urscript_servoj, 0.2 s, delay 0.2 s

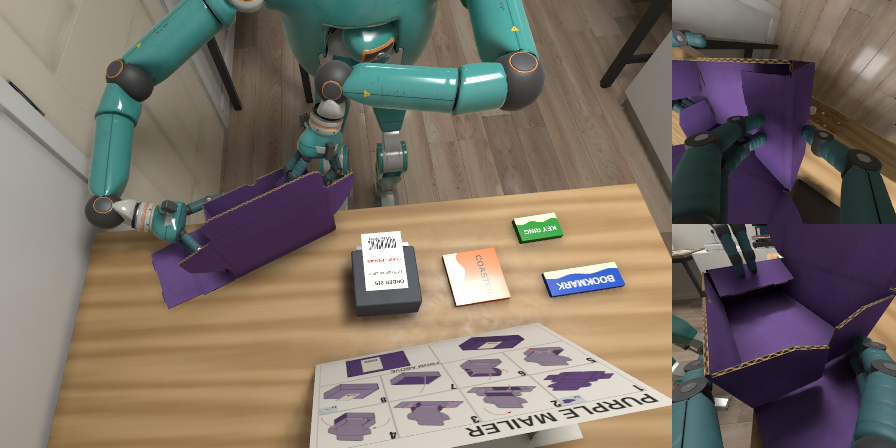R joints 57 71 -32 66 142 -83 -6, 538 -305 23, 2 91 -41, 100 -2 0, 126, tips 0 -82 142, 12 81 143, -12 81 143. L joints 112 31 -73 107 66 -78 36, 469 -121 65, 33 -30 -90, -35 85 -41, 39, tips 0 28 145, 12 -29 146, -12 -27 147. Torso joints 379. Base. Camera 921 -18 789, -45 -6 -89, 1 100 -8
servoj([1.0016, 1.2327, -0.5534, 1.1490, 2.4754, -1.4413, -0.1097]) # right
rq_move(0) # right
set_thumb([0.000, -0.082, 0.142]) # right
set_index([0.012, 0.081, 0.143]) # right
set_middle([-0.012, 0.081, 0.143]) # right
servoj([1.9461, 0.5484, -1.2656, 1.8616, 1.1510, -1.3535, 0.6262]) # left
rq_move(177) # left
set_thumb([0.000, 0.028, 0.145]) # left
set_index([0.012, -0.029, 0.146]) # left
set_middle([-0.012, -0.027, 0.147]) # left
set_torso([0.379])
set_base([0.000, 0.000, 0.0000])

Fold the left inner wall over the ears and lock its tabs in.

servoj([1.0030, 1.2323, -0.5538, 1.1466, 2.4756, -1.4432, -0.1090]) # right
servoj([1.9644, 0.5203, -1.2821, 1.8280, 1.1653, -1.3854, 0.6219]) # left
rq_move(179) # left
set_index([0.012, -0.025, 0.147]) # left
set_middle([-0.012, -0.026, 0.147]) # left
set_base([0.000, 0.000, -0.0001])
